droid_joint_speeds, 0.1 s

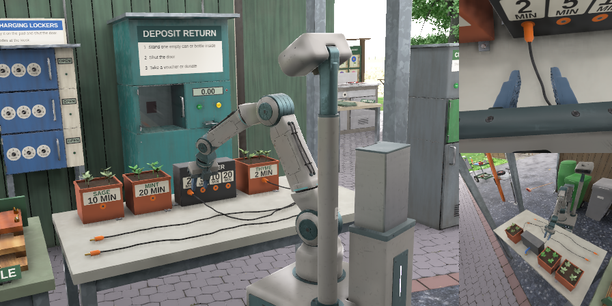R joints -3 20 -1 100 -18 32 32, 655 -18 107, 49 -16 -86, -30 -95 0, 40. Torso joints 365. Base. Camera -747 1118 602, 72 -67 -20, -69 -73 -4

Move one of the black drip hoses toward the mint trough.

[0.25, -0.29, 0.13, 0.44, 0.39, 0.30, -0.41, 0.63, 0.000, 0.000, 0.000, 0.00]
